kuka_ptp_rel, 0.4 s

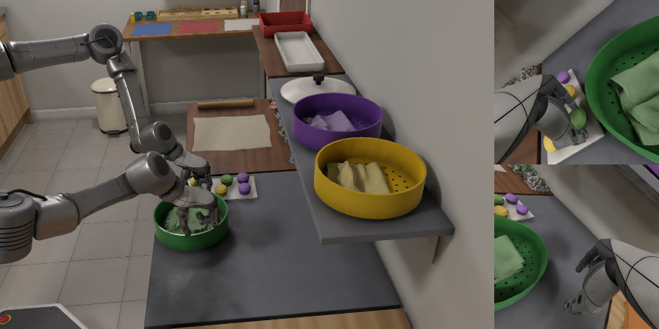R joints 73 54 -87 103 46 -51 68, 724 -160 133, 0 0 -100, 97 26 0, 37, tips 13 14 134, 16 87 135, 7 47 80, -11 43 71. L joints 86 43 -123 97 30 -42 115, 708 148 25, 0 0 -100, -100 0 0, 21, tips 14 -24 134, 16 -75 135, 7 -47 76, -11 -44 67. Torso joints 739. Base. Camera 778 -1116 919, 6 84 -54, 100 -9 -3

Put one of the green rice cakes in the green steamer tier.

L: PTP_REL {A1 1.03, A2 0.67, A3 0.08, A4 1.03, A5 0.93, A6 -0.22, A7 -0.61}
L: GRIP(5.2)
